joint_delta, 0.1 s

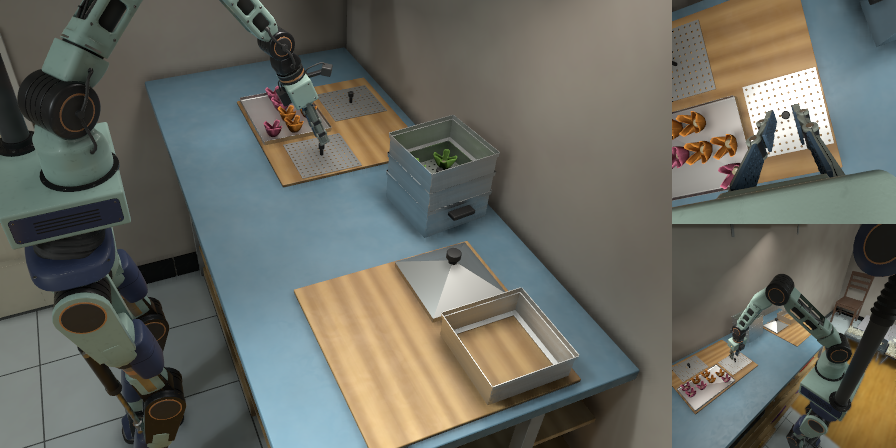R joints -32 44 -16 103 12 15 11, 595 168 930, 36 0 -93, 0 -100 0, 30. Torso joints 446. Base. Camera 118 -1148 1822, 28 71 -65, 93 -37 0

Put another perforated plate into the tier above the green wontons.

R506511505495501494498500 B500500500
